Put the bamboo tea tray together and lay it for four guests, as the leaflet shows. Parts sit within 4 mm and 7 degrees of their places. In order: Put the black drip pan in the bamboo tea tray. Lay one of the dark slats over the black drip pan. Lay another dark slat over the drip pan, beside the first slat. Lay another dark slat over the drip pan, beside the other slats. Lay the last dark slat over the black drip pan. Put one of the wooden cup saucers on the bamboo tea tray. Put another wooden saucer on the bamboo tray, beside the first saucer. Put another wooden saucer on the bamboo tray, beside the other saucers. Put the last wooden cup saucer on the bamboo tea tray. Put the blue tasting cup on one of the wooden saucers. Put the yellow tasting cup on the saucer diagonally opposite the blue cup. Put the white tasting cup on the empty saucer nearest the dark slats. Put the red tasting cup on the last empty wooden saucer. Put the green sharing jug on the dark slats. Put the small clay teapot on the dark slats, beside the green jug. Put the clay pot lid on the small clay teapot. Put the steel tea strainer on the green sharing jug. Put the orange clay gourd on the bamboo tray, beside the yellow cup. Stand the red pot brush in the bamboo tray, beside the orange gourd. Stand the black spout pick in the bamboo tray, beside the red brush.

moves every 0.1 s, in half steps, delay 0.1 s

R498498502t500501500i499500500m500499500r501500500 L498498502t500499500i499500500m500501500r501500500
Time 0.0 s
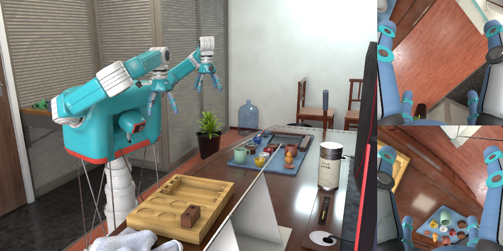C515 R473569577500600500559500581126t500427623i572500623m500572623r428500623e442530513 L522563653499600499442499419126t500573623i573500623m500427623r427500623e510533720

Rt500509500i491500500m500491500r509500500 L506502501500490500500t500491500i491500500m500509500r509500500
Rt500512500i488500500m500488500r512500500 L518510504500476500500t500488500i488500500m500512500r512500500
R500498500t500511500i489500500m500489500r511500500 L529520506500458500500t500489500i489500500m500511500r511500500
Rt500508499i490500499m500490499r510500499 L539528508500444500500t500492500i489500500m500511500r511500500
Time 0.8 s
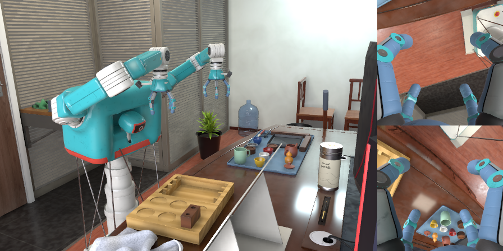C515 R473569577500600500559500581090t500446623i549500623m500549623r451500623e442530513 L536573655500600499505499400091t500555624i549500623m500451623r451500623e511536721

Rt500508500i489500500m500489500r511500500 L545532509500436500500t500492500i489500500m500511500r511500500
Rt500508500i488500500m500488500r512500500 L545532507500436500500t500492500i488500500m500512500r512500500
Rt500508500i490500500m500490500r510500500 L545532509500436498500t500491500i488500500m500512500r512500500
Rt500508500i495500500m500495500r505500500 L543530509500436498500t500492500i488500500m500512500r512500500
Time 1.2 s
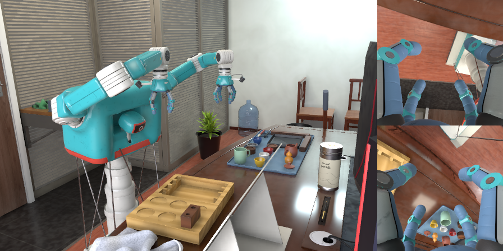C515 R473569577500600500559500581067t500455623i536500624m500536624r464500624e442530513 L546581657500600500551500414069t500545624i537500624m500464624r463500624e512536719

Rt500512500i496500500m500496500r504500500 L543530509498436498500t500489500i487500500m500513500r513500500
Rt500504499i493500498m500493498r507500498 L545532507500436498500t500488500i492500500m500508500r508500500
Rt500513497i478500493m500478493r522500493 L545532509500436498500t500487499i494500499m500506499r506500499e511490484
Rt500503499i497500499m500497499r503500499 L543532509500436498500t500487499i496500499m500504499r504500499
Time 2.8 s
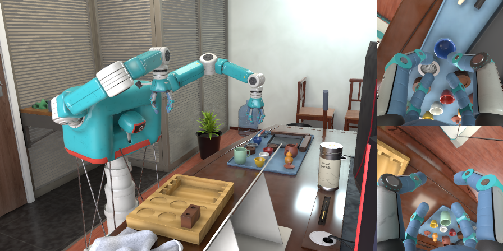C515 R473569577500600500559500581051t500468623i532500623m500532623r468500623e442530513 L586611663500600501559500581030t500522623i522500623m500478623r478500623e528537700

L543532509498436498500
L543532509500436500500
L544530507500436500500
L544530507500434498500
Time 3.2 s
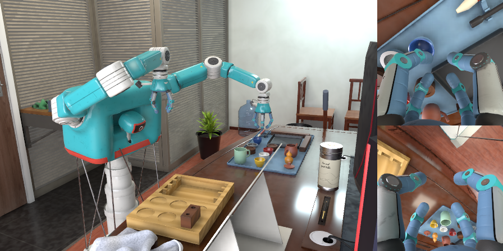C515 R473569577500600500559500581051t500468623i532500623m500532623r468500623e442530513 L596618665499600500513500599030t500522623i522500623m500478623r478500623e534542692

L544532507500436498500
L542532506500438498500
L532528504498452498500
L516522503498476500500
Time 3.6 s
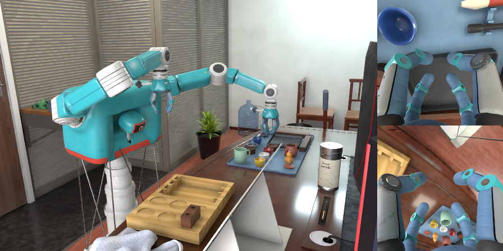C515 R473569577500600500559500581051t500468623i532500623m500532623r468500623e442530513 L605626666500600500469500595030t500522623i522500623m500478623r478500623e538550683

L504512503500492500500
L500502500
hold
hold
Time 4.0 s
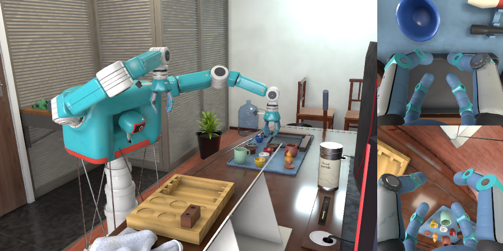C515 R473569577500600500559500581051t500468623i532500623m500532623r468500623e442530513 L606628666500600500466500594030t500522623i522500623m500478623r478500623e539552682

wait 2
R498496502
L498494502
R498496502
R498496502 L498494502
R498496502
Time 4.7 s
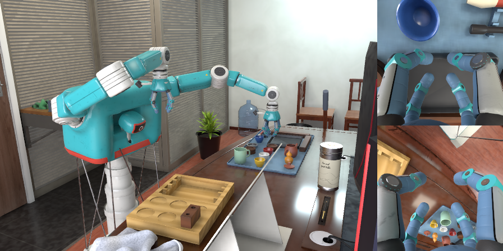C515 R472569577500600500559500581051t500468623i532500623m500532623r468500623e442530513 L606627666500600500466500594030t500522623i522500623m500478623r478500623e539552682

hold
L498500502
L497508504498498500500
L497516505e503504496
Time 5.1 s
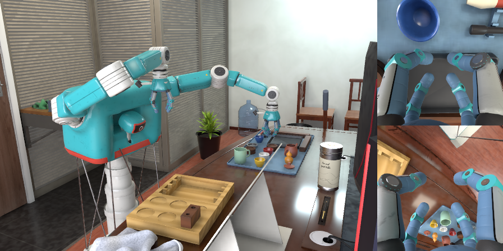C515 R472569577500600500559500581051t500468623i532500623m500532623r468500623e442530513 L606627666500600500466500594030t500522623i522500623m500478623r478500623e539552682

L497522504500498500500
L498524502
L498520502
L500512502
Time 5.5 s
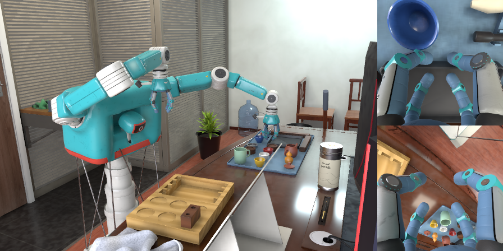C515 R472569577500600500559500581051t500468623i532500623m500532623r468500623e442530513 L605633667500600500464500593030t500522623i522500623m500478623r478500623e539554681

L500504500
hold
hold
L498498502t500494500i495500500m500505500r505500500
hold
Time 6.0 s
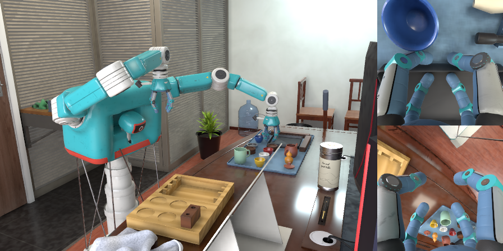C515 R472569577500600500559500581051t500468623i532500623m500532623r468500623e442530513 L606634667500600500464500593030t500522623i522500623m500478623r478500623e540555681

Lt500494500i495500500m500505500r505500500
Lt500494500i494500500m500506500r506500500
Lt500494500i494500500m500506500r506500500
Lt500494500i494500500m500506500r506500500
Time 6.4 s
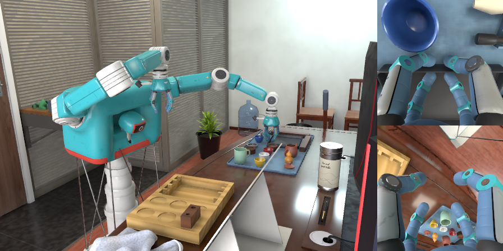C515 R472569577500600500559500581051t500468623i532500623m500532623r468500623e442530513 L605634667500600500464500593018t500515624i517500623m500483623r483500623e540555681

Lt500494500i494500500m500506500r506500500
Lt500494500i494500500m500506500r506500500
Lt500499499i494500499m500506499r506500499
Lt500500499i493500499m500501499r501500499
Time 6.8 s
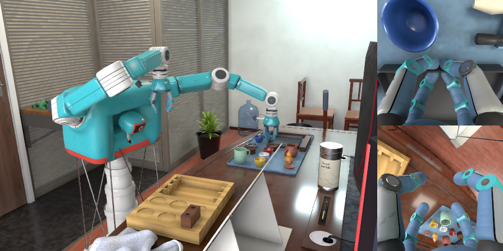C515 R472569577500600500559500581051t500468623i532500623m500532623r468500623e442530513 L605634667500600500464500593006t500509624i510500624m500489624r489500624e540555681

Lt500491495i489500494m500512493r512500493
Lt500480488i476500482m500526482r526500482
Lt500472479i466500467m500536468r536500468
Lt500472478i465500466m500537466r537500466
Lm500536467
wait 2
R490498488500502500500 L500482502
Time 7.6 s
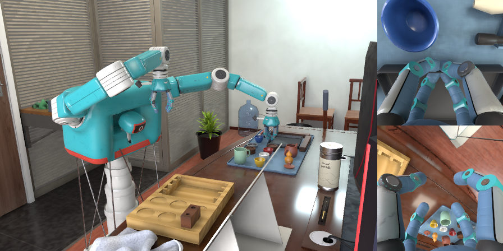C515 R472569577500600500559500581051t500468623i532500623m500532623r468500623e442530513 L605634667500600500464500593001t500506623i507500623m500492623r492500623e540555681

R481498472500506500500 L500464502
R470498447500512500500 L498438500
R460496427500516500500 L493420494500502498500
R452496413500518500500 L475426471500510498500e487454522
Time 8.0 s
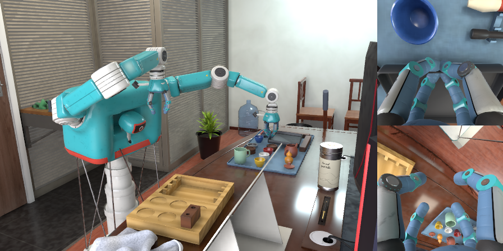C515 R468569569500600500564500577051t500468623i532500623m500532623r468500623e435531503 L606625667500600500464500593000t500506623i507500623m500492623r492500623e538548683

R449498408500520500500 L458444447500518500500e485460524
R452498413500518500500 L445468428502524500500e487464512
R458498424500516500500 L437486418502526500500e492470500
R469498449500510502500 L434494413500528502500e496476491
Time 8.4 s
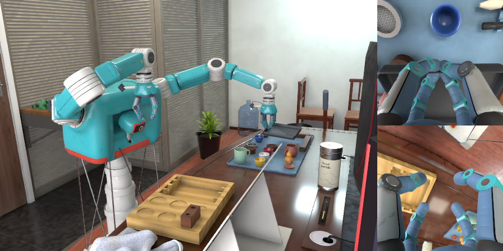C515 R458569549501600500574499567051t500468623i532500623m500532623r468500623e417534489 L596616654500600501478499598000t500506623i507500623m500492623r492500623e535540686

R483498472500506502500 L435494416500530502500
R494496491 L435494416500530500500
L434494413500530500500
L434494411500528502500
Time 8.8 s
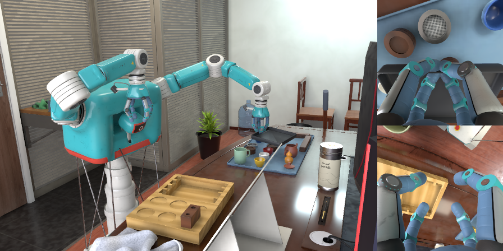C515 R455569544500600500577500564051t500468623i532500623m500532623r468500623e414534487 L582615635499600502501498600000t500506623i507500623m500492623r492500623e535536681

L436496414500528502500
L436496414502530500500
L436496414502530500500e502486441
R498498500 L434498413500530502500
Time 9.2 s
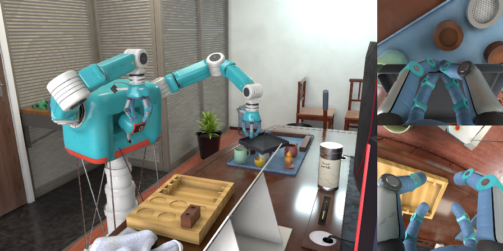C515 R455569544500600500577500564051t500468623i532500623m500532623r468500623e414534487 L567615616499600504523497597000t500506623i507500623m500492623r492500623e536534670

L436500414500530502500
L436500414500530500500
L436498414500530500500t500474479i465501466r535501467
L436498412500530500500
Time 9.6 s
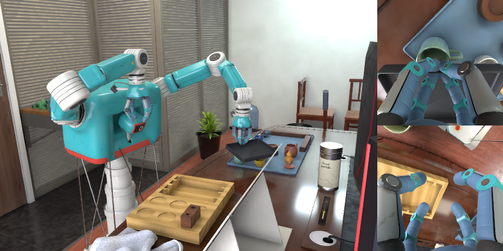C515 R455569544500600500577500564051t500468623i532500623m500532623r468500623e414534487 L553616596499600505545496589000t500506623i507500623m500492623r492500623e535533655

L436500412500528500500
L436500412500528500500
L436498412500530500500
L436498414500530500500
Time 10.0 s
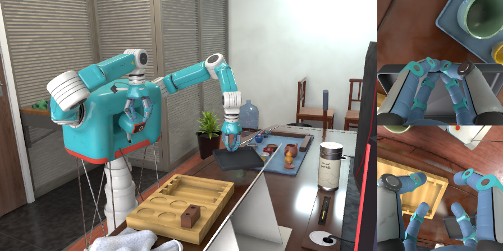C515 R455569544500600500577500564051t500468623i532500623m500532623r468500623e414534487 L540616577499600506563496577000t500506623i507500623m500492623r492500623e532536637

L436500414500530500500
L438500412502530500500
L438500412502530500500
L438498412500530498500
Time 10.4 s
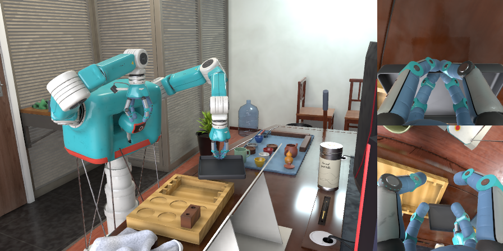C515 R455569544500600500577500564051t500468623i532500623m500532623r468500623e414534487 L526617557501600508580495560000t500506623i507500623m500492623r492500623e523541619

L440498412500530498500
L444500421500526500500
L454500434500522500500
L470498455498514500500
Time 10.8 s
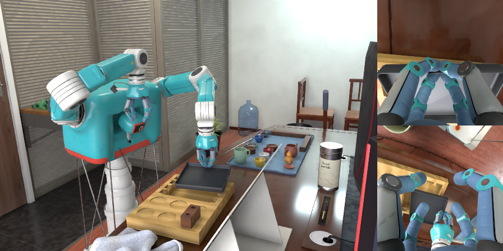C515 R455569543500600500577500564051t500468623i532500623m500532623r468500623e414534487 L514618539502600509590494542000t500506623i507500623m500492623r492500623e510548603

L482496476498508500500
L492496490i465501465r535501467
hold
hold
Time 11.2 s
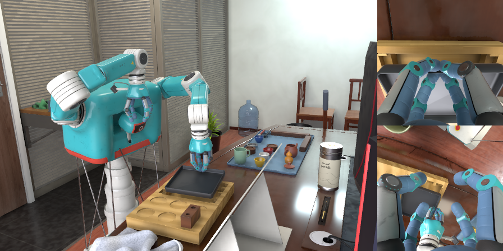C515 R455569544500600500577500564051t500468623i532500623m500532623r468500623e414534487 L511618534503600508593494537000t500506623i507500623m500492623r492500623e506550600

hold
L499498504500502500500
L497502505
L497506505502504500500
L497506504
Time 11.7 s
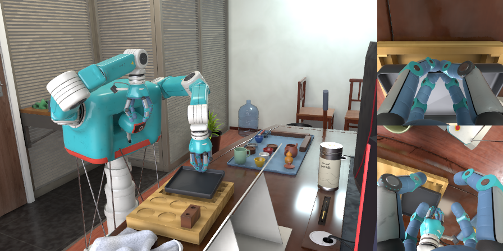C515 R455569544500600500577500564051t500468623i532500623m500532623r468500623e414534487 L510619535503600509593494536000t500506623i507500623m500492623r492500623e507550600

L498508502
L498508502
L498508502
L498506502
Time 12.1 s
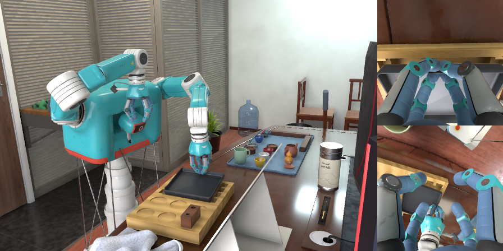C515 R455569544500600500577500564051t500468623i532500623m500532623r468500623e414534487 L510621535503600509593494535000t500506623i507500623m500492623r492500623e507551600

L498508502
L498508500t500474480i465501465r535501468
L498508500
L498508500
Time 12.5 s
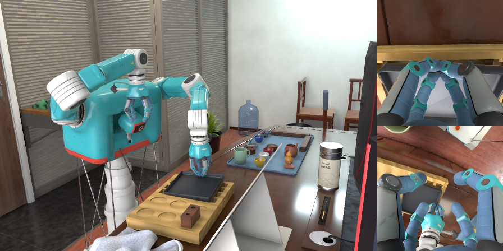C515 R455569544500600500577500564051t500468623i532500623m500532623r468500623e414534487 L510624535503600509593494535000t500506623i507500623m500492623r493500623e507553600

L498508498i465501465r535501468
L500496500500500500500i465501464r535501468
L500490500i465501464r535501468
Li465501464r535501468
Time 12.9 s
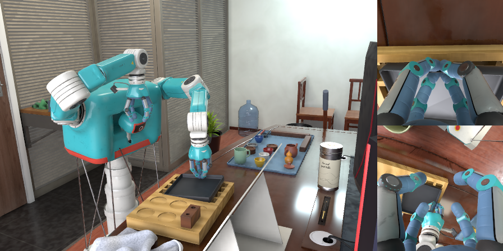C515 R455569544500600500577500564051t500468623i532500623m500532623r468500623e414534487 L510624535504600508593494535001t500506623i507500623m500492623r493500623e507553600

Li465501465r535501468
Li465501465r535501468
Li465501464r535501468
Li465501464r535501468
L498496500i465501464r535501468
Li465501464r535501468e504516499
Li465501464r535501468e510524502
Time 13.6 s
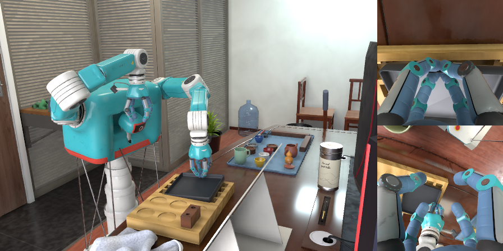C515 R455569544500600500577500564051t500468623i532500623m500532623r468500623e414534487 L510624535504600509593493535001t500506623i507500623m500492623r493500623e507554600

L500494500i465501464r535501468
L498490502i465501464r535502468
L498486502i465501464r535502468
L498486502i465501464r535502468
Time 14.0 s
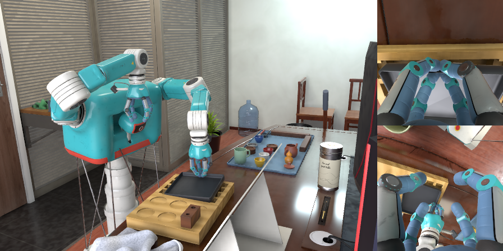C515 R455569544500600500577500564051t500468623i532500623m500532623r468500623e414534487 L510623535504600509593494535001t500506623i507500623m500492623r493500623e508555601

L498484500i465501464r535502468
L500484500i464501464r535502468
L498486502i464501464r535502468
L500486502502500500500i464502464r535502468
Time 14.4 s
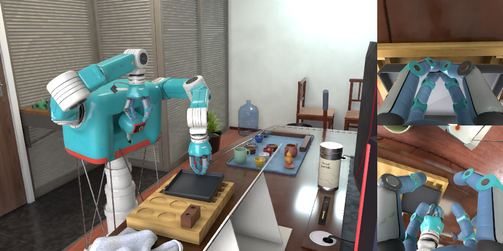C515 R455569544500600500577500564051t500468623i532500623m500532623r468500623e414534487 L510621534504600509593494535000t500506623i507500623m500492623r492500623e508554601

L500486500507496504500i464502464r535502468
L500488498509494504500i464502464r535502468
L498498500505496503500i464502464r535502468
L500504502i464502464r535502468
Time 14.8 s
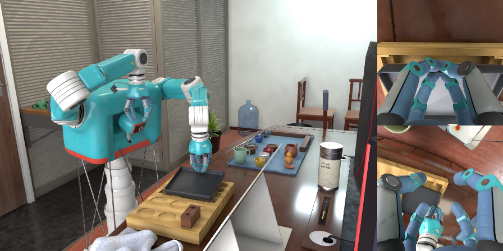C515 R455569543500600500577500564051t500468623i532500623m500532623r468500623e414534487 L510619534501599514593494537000t500506623i507500623m500492623r492500623e504555598

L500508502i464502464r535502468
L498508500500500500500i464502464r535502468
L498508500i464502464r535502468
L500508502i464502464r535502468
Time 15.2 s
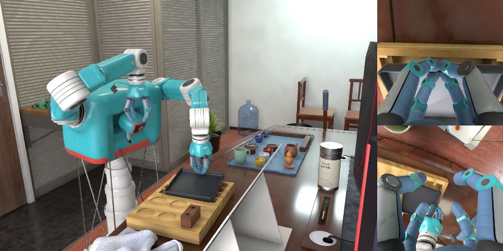C515 R455569544500600500577500564051t500468623i532500623m500532623r468500623e414534487 L510621534501599515593494537001t500506623i507500623m500492623r493500623e504557598

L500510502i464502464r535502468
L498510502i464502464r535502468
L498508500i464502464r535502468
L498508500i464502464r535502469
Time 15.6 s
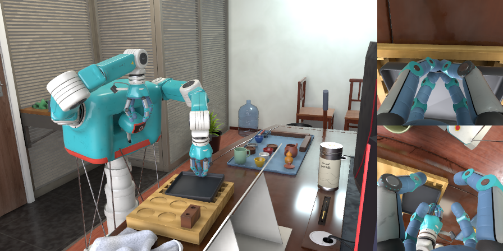C515 R455569544500600500577500564051t500468623i532500623m500532623r468500623e414534487 L510623534501599514592494538001t500506623i507500623m500492623r493500623e504558598

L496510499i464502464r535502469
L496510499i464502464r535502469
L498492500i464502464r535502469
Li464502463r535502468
